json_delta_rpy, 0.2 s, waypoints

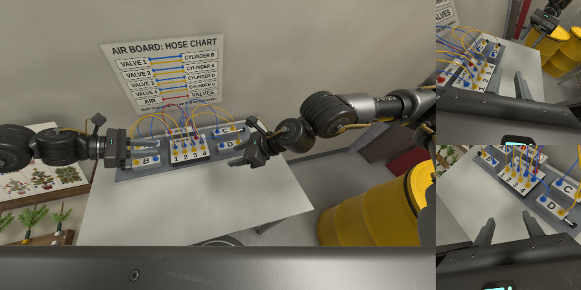R 416 -58 206, 22 63 -75, 94 -35 -1, 60. L 408 205 259, 30 -84 -44, -94 -34 1, 28. Base. Head 0 53. Camera 125 0 648, 61 0 -80, 0 -100 0

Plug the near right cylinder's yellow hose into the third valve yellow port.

{"done": true}
